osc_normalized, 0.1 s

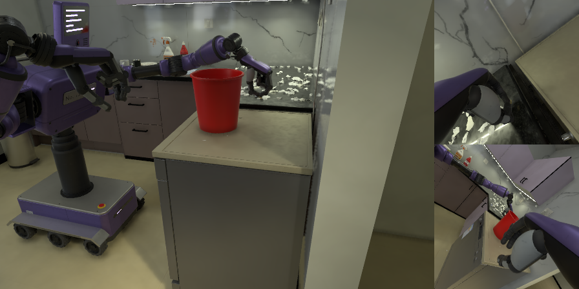R 758 -472 1075, 30 26 -92, 33 88 35, 36, tips 26 51 217, 41 113 219, 11 113 219, -17 70 115, -37 68 104. L 1159 323 895, 4 0 -100, -100 -4 -4, 0, tips 29 -72 196, 32 -92 199, 11 -79 109, -18 -75 98, -39 -74 89. Camera 1383 -1312 1347, -26 87 -42, 96 27 -2

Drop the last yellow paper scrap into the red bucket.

[0.000, 0.000, 0.000, 0.000, 0.000, 0.000, 0.57, 0.000, 0.000, 0.000, 0.000, 0.000, 0.000, 0.000, 0.000, 0.000, 0.000, 0.000, 0.000, 0.000, 0.000, 0.000, -0.025, -0.016, 0.063, -0.018, -0.011, -0.007, 1.00, 0.000, 0.000, 0.000, 0.000, 0.000, 0.000, 0.000, 0.000, 0.000, 0.000, 0.000, 0.000, 0.000, 0.000, 0.000]
